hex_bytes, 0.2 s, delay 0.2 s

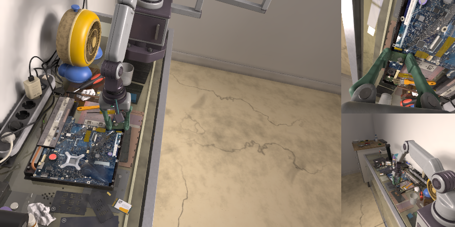R -36 676 588, 14 99 0, -99 14 -1, 37. Camera 708, 14 70 70, 98 -20 0

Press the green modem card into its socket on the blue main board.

8008008008008008007A1
